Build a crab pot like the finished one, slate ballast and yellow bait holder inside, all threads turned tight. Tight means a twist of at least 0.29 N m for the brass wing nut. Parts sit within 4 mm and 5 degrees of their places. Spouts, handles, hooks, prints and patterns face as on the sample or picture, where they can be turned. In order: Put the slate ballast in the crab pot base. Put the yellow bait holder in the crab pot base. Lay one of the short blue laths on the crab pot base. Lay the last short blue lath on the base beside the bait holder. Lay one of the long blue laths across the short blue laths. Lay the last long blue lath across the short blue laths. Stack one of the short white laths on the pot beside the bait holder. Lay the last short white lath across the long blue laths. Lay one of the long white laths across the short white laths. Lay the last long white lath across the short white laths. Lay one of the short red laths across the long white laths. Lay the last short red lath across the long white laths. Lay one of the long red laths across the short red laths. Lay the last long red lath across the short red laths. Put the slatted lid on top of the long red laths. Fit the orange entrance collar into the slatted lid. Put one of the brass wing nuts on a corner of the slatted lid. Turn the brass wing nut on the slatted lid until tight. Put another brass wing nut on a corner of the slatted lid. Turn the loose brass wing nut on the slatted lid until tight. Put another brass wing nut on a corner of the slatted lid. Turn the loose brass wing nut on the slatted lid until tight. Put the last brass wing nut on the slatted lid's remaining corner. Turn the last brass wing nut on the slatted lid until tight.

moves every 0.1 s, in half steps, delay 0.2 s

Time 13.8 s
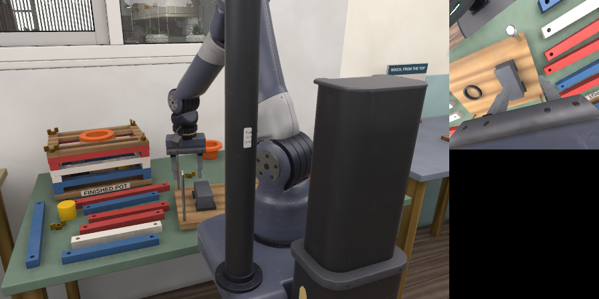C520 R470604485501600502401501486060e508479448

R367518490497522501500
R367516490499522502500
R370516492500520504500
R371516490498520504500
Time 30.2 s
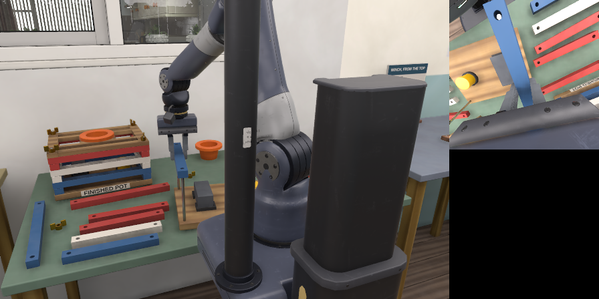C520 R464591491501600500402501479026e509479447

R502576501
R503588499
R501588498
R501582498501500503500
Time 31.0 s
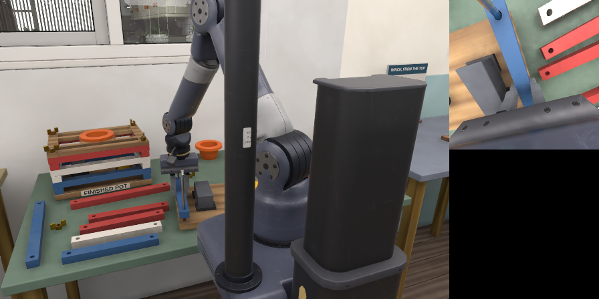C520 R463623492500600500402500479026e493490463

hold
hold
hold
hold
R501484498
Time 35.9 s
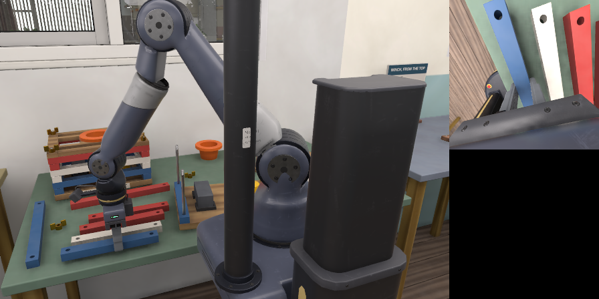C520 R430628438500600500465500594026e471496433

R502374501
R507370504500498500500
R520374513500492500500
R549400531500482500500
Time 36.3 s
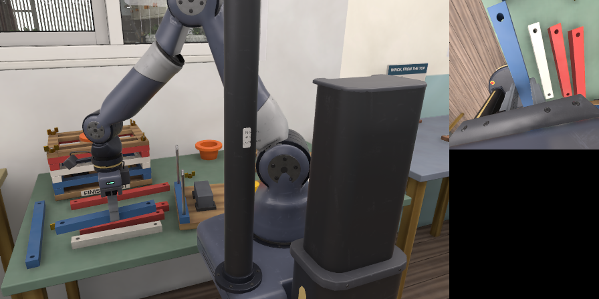C520 R431608437500600500465500594026e488484431

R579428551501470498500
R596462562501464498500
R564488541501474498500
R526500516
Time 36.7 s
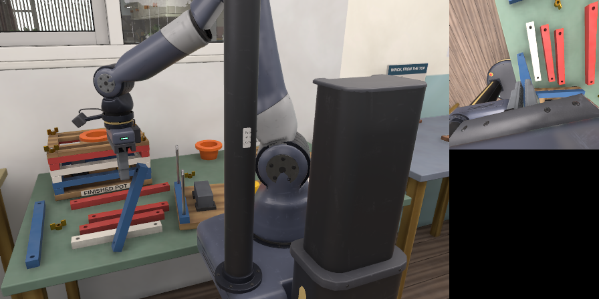C520 R440582444500600500453499588003e509476431

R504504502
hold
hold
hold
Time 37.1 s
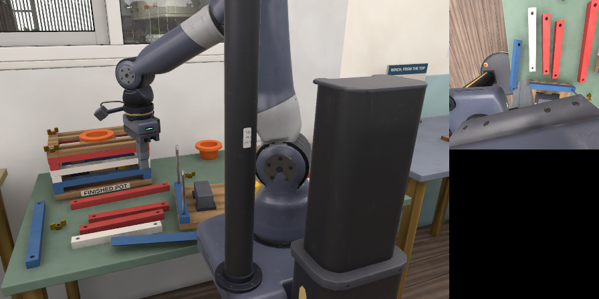C520 R448581449500600501443499582000e515475431

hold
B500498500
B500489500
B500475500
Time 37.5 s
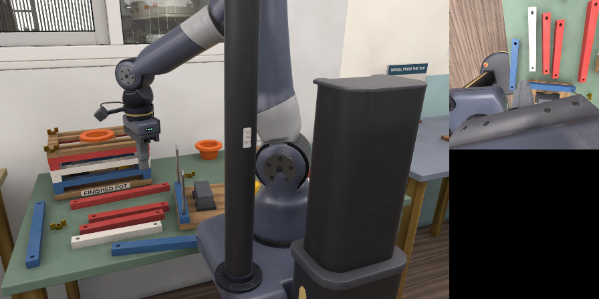C520 R448581449500600501443500582000e515475431

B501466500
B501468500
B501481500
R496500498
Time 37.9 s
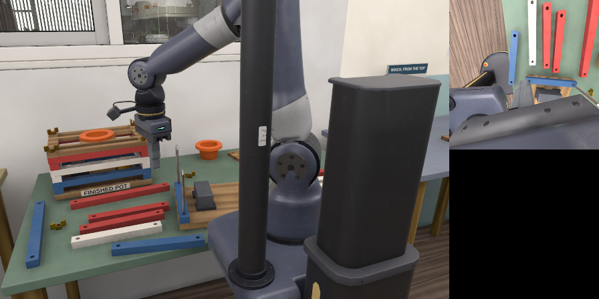C520 R457581453500600501443500582000e524475434

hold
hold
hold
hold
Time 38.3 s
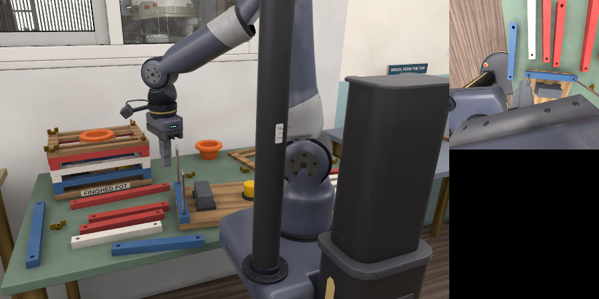C520 R461581455500600501443500582000e528475436

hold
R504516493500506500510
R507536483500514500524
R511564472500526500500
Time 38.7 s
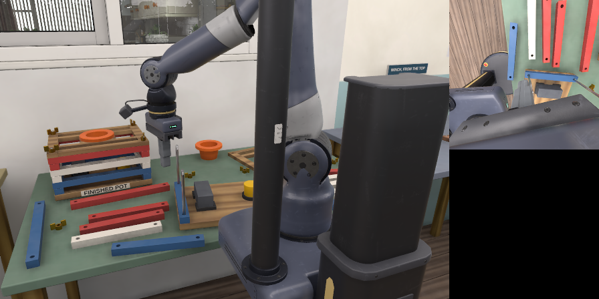C520 R461581455500600501443500582000e528475436

R513586462499536502530
R515596458497540501500
R515592458497538501519
R512572468499530502500
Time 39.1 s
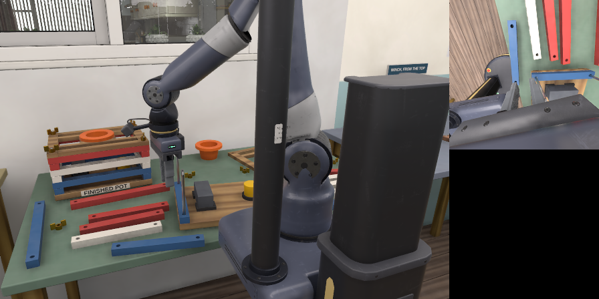C520 R463594449501600501459500591029e521477436

R510546478500520500500
R506522489500510500500
hold
hold
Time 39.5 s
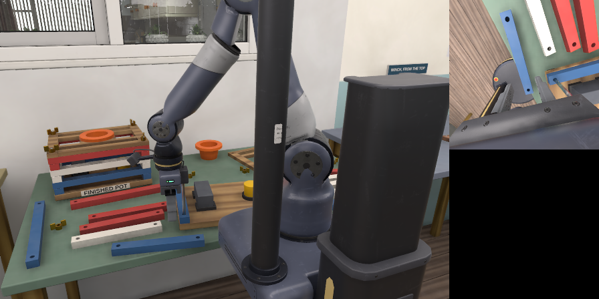C520 R465609442501600500479500598048e509480436

hold
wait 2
R499498502
hold
hold
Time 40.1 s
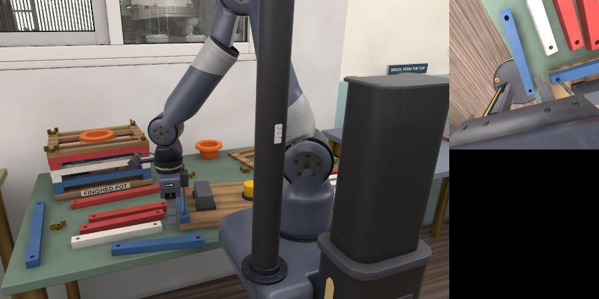C520 R465611441501600500482500598048e508481436

hold
R502514501
R504530502
R504552500
R503564499
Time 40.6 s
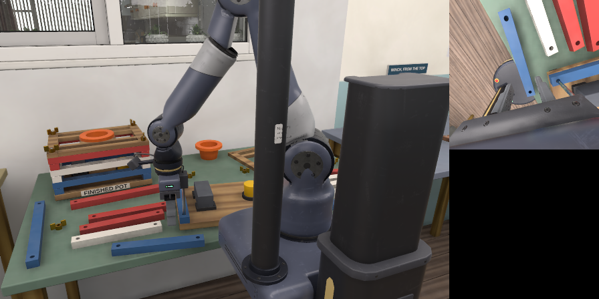C520 R465613442501600500482500598048e507481436

R502568501
R504558502
R504544502
R503530499
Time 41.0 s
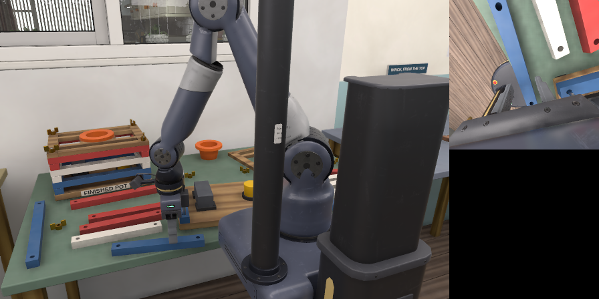C520 R465626442501600500482500598048e495488438

R503516499
hold
hold
R500498500500500500460
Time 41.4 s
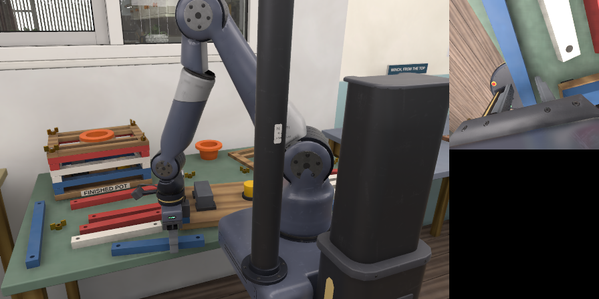C520 R465632442501600500482500598048e488493439

R500498500500500500460
R502500501500500500460
R502500501500500500464
hold
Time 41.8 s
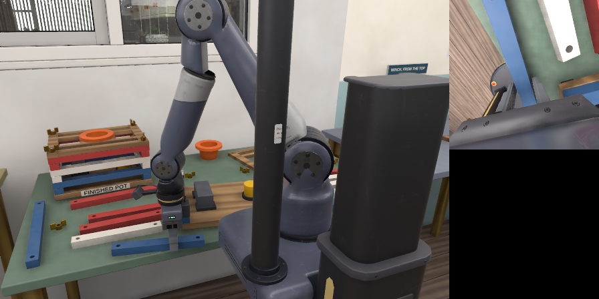C520 R465632442501600500482500598032e488493439

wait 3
R502482501
R502458501
R502428501
R502400501
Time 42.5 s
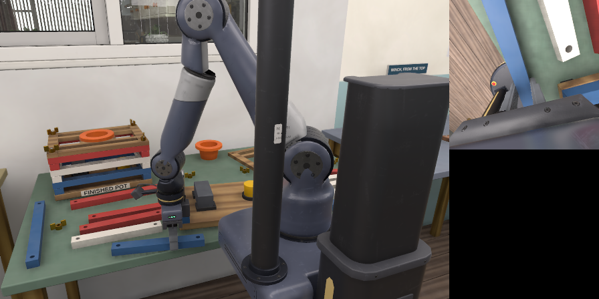C520 R465631442501600500482500598026e489492439

R502380501
R502370501
R506370506498496499500
R517378516498488499500
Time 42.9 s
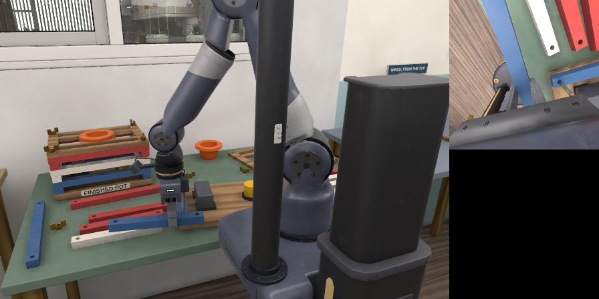C520 R465611442501600500482500598026e508481436

R543400543500472500500
R570428569500456500500
R585462586500446500500
R592482595500440500500
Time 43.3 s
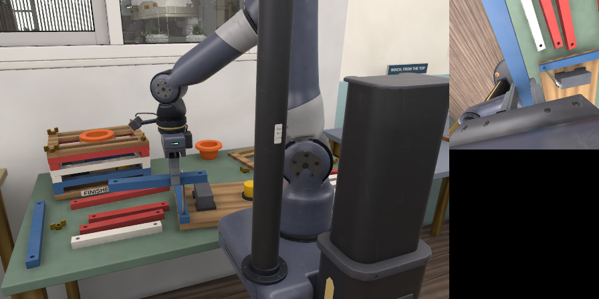C520 R470585446500600499471501596026e534474433

R592492595503438499500
R596494596503436499500
R594494595501436498500
R596492596501436498500
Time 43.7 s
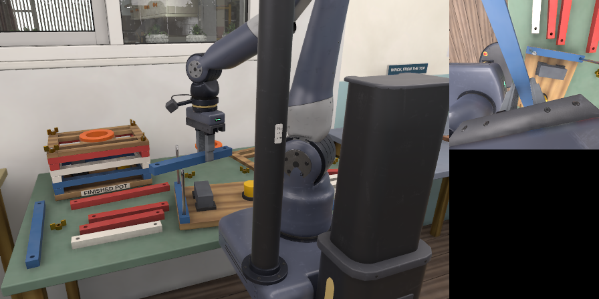C520 R488580465500600499434501575026e547474429

R595492598503436499500
R594494595503438499500
R598494597501438498500
R596496596501438498500
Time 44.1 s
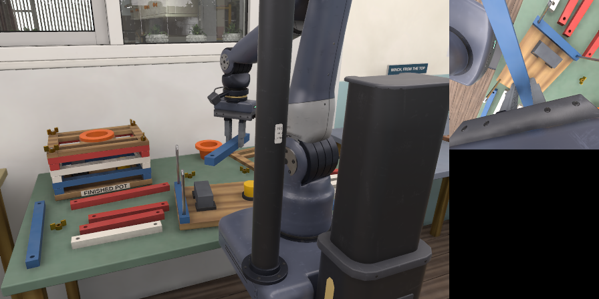C520 R507578485499600499407500537026e546474427

R586510589501444498500
R571526574501452498500
R547538548501468498500
R523540521501486498500
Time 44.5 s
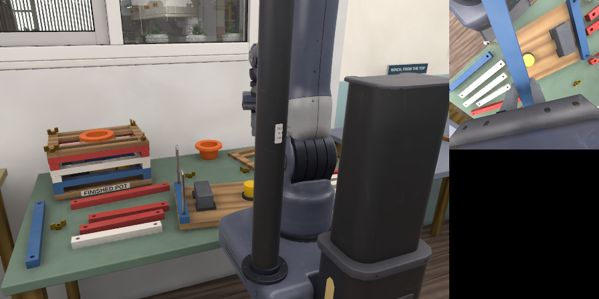C520 R524577503499600499400499498026e542474437

R506526506
hold
hold
hold
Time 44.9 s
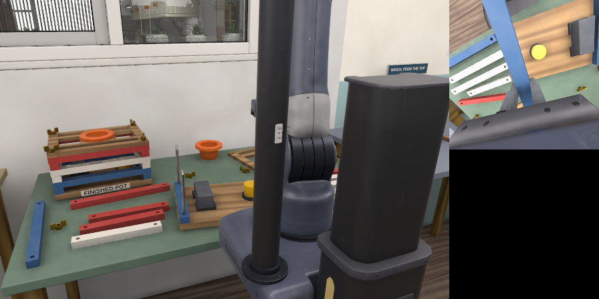C520 R532584512500600499402500479026e541475446

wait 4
R500504500
R500508500
R503510499
R503510499
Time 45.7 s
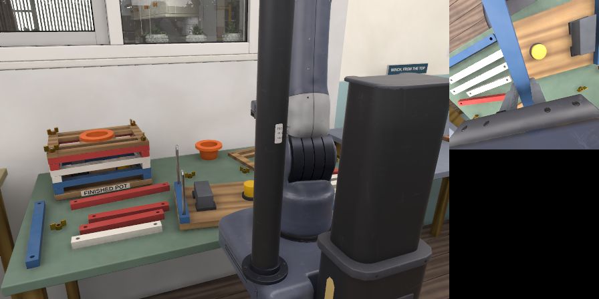C520 R532585512500600499402500479026e541475446

R501510498
R500510500
R500510500
R500512500
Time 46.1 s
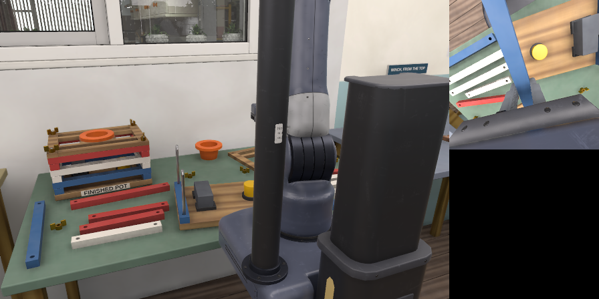C520 R532587512500600499402500479026e541475448

R501510498
R501510498502498501500
R503510499
hold
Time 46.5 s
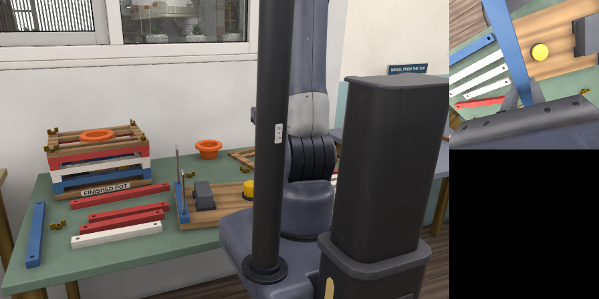C520 R532590512500600499402500479026e540476450

R500502500
R500500500
hold
hold
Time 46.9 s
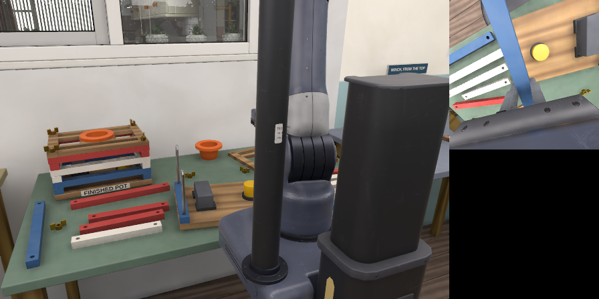C520 R532591512500600500402500478026e540476451

R500512500
R500530500
R501556498
R502574501
R500586500
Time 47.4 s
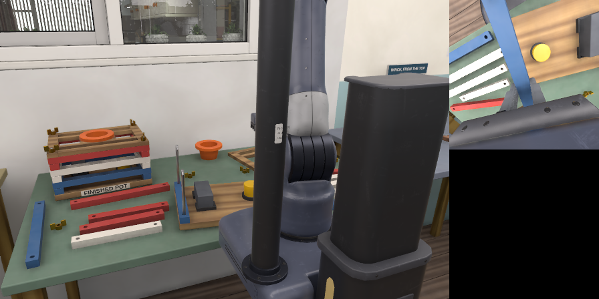C520 R532596512500600500402500478026e540476453

R500586500
R501582498
R501576498500502500500
R501556498
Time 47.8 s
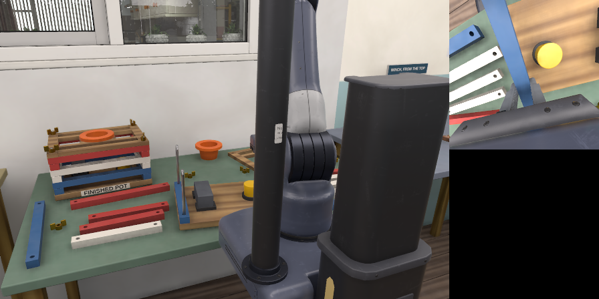C520 R532614512500600500402500478026e538482469

R501538498500500500511
R501516498
hold
hold
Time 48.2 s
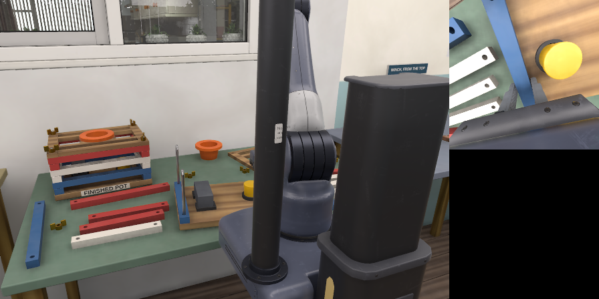C520 R532625512500600500402500479031e537489481

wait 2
R502484501
R503466499500502500500
R514440496500510500500
R532424492500520500503
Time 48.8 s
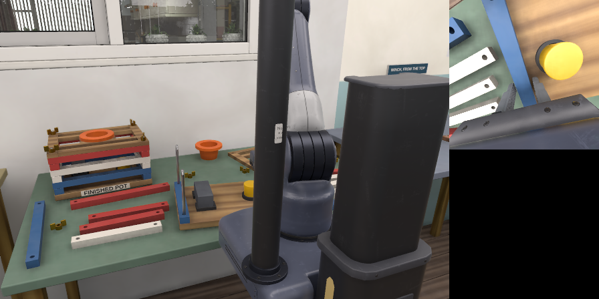C520 R532625512500600500402500479037e537488481

R563432484500540500500
R590450475499558502504
R603472473497566501500
R607488473498570499500
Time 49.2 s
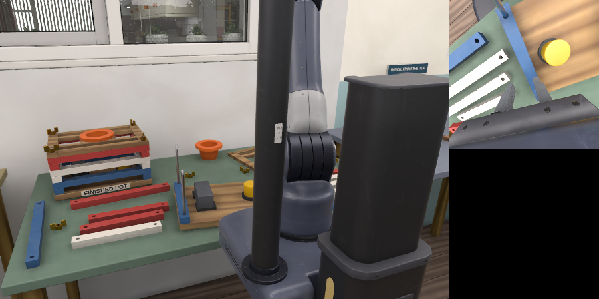C520 R539611511500600500400500496040e542481467

R610494472499572497500
R610494472499570497503
R610494472498570499500
R607494473498570499500
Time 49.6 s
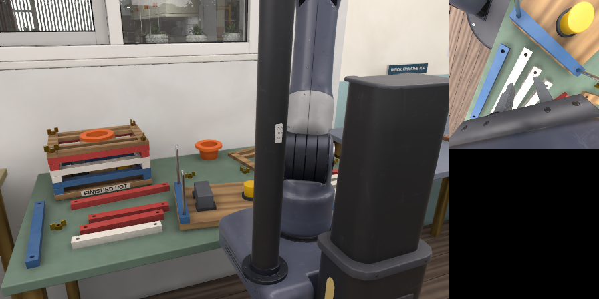C520 R562607505499600500411499545042e550479460

R599494476499566497500
R586496478499556497500
R565498485501542498500
R541500490500526500503
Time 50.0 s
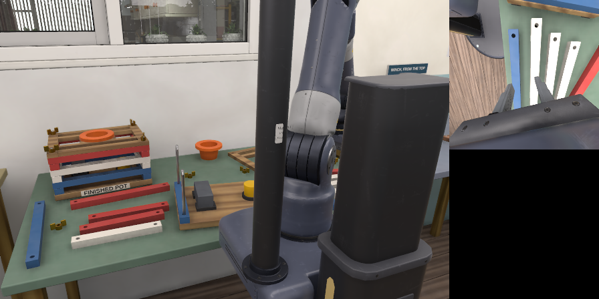C520 R582605501499600499440500580045e559479458

R521500495498514499500
hold
hold
hold
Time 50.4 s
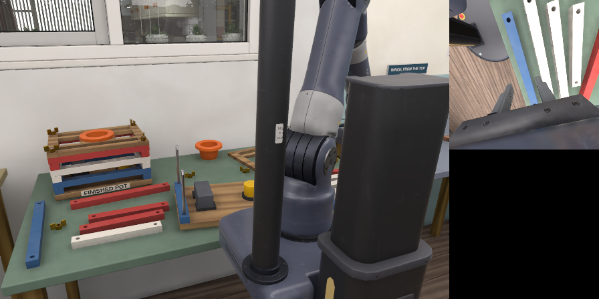C520 R594605498499600499464500593048e563480458

hold
hold
R500518500
R500540500
R500566500
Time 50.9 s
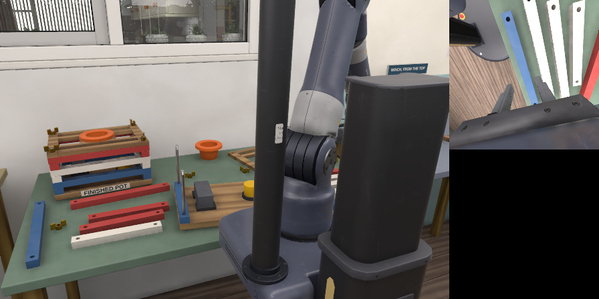C520 R594605498499600499464501593048e563480458

R498584499
R499588497
R501576498503500499500
R500558500
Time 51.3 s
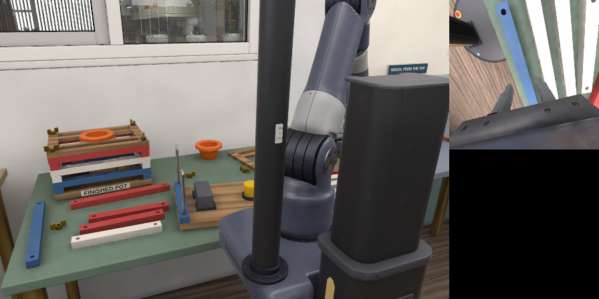C520 R594615498499600499464501593048e570486467

R498538499
R500520500
R500506500
hold
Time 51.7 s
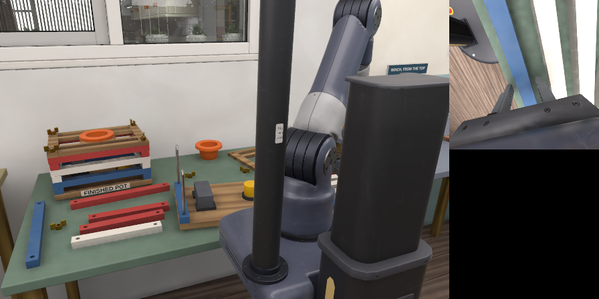C520 R594631498499600500465500593048e578493476

R498498499500500500460
R498498499500500500460
R500498500500500500460
R500500500500500500463
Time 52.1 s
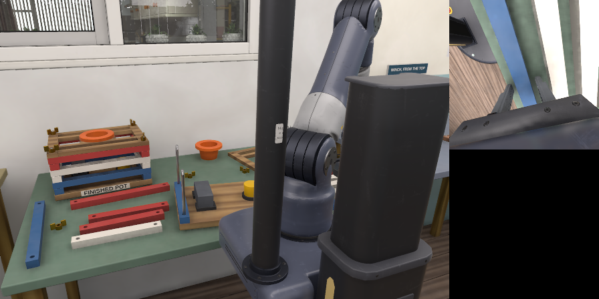C520 R594632498500600500464500593048e578494477

hold
hold
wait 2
R500482500
R500460500
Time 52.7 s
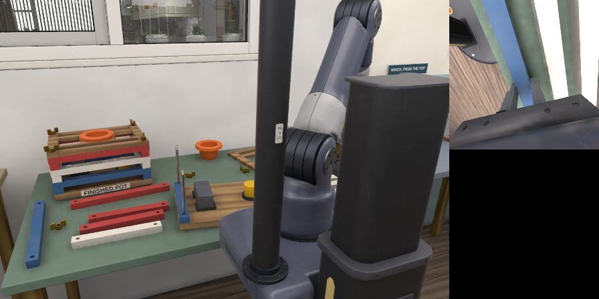C520 R594632498499600500465500594027e578494477

R500428500
R500400500
R500378500
R498372499
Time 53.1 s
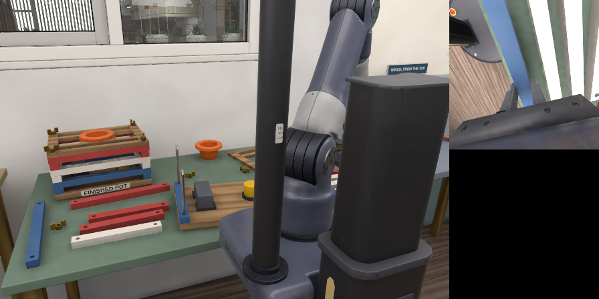C520 R594624498499600500464500593027e574489471

R489370499
R475378500
R439402504499502502500
R402430509499504502500
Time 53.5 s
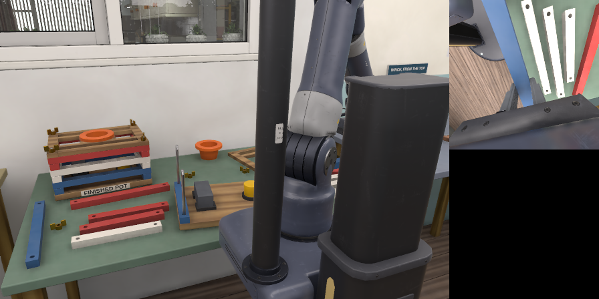C520 R593597498500600500464500593027e558477452

R379462510500506500500
R371484508500506500500
R368492502499506502500
R365494494499506502500
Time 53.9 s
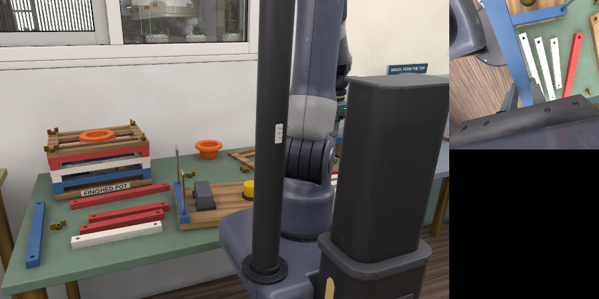C520 R572580499500600500468500595027e545474437

R371494479501506503500
R371492465501506503500
R374492451499506502500
R380492441499506502500
